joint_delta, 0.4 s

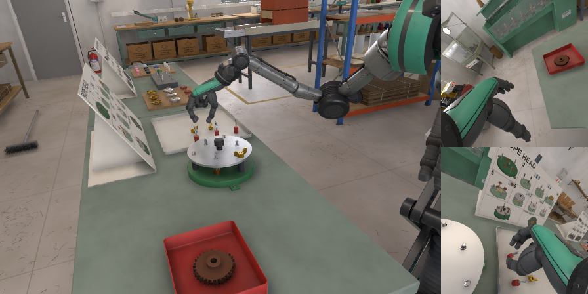R joints 1 38 48 102 26 -80 15, 377 -668 107, 9 -6 -99, 65 -75 10, 26, tips 15 27 124, 24 69 125, 6 69 125, -10 40 66, -21 39 60. L joints 105 29 -78 115 65 -97 82, 461 1 263, 0 0 -100, -100 0 0, 96, tips 15 12 123, 21 -106 124, 4 -106 125, -13 -107 122, -28 -104 102. Torso joints 235. Camera 891 87 468, -54 -71 -46, -77 63 -6

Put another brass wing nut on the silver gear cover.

R544571518292484548484502t500498500i500499500m500500500r500500500l500500500
